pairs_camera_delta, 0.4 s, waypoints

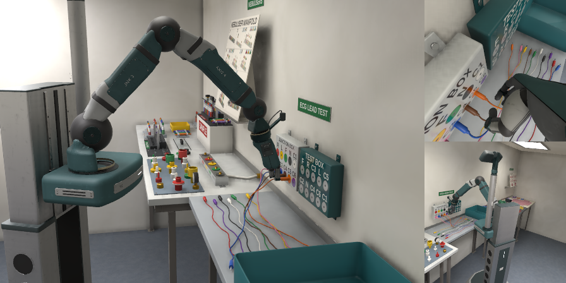R 205 101 1445, 19 56 80, 18 79 -59, 11, tips 16 29 107, 17 66 108, 6 44 67. Base. Camera 575, 0 -98 -22

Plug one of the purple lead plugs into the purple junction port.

position x=-40 y=-25 z=+13 rotation rx=-2.7 ry=-14.0 rz=-8.5 grip=+1 thumb thumb_x=+1 thumb_y=+0 thumb_z=+0 index index_x=+0 index_y=+0 index_z=+1 middle middle_x=+0 middle_y=+0 middle_z=+6 | base forward=+0 left=+0 turn_left=+0.0
